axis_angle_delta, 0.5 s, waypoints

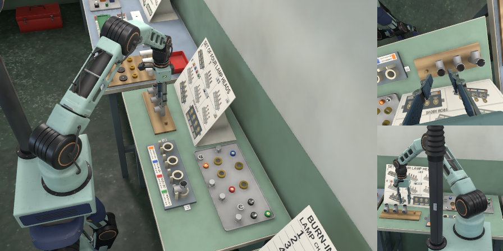R 417 441 122, -1 -1 -100, -5 100 -1, 48. Base. Camera 203 -697 1182, 20 65 -73, 97 -25 4

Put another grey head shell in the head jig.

position: 0.0 0.3 -4.2; rotation: 0.60 -0.32 -0.73 0.6
base: 0.0 0.0 0.0
